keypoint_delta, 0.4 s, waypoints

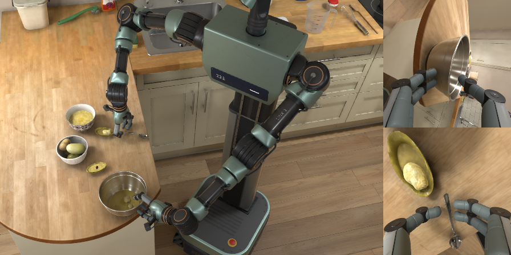R -226 1484 1271, 3 100 -1, 39 0 92, 20, tips 0 -19 129, 12 18 131, -12 18 131. L -123 1405 862, -69 47 55, -37 -88 29, 41, tips 0 30 146, 12 -28 147, -12 -28 147. Camera 1495, 3 75 66, 100 -5 0

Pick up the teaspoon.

R498507504499500494503501502t500500500i500500500m500500500 L501500500505514496493486505t500492500i500509500m500507500
